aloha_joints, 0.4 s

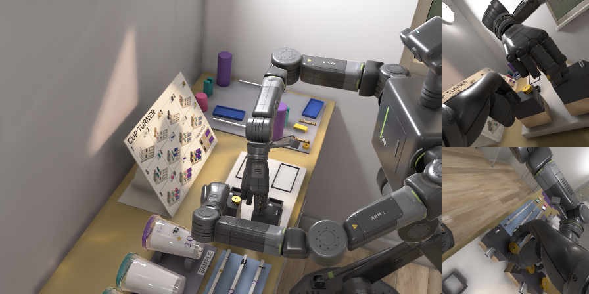R joints 90 23 -97 95 98 -46 -17, 437 52 926, 0 0 -100, 10 99 0, 25, tips 15 27 125, 24 66 126, 6 67 126, -10 40 66, -21 40 59. L joints 69 19 -65 44 133 -82 -90, 536 34 919, -16 -53 -84, 18 82 -55, 0, tips 21 -44 80, 17 -49 125, 6 -43 75, -10 -40 67, -22 -39 60. Torso joints 296. Base. Camera 669 1136 2029, -8 -77 -63, -100 6 6
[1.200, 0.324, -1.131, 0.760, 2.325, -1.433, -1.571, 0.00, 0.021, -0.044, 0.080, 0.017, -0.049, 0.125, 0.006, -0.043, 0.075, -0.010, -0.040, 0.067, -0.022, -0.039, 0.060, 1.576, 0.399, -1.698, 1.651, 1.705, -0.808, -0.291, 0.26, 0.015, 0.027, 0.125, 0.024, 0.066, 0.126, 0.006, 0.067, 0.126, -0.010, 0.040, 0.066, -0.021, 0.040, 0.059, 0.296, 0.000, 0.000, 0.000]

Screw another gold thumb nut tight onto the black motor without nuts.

[1.188, 0.317, -1.141, 0.745, 2.311, -1.428, -1.583, 0.00, 0.021, -0.044, 0.080, 0.018, -0.038, 0.120, 0.006, -0.043, 0.075, -0.010, -0.040, 0.067, -0.023, -0.039, 0.061, 1.576, 0.399, -1.698, 1.649, 1.706, -0.809, -0.292, 0.02, 0.019, 0.065, 0.108, 0.021, 0.047, 0.119, 0.005, 0.049, 0.117, -0.010, 0.040, 0.063, -0.021, 0.040, 0.057, 0.296, 0.000, 0.000, 0.000]
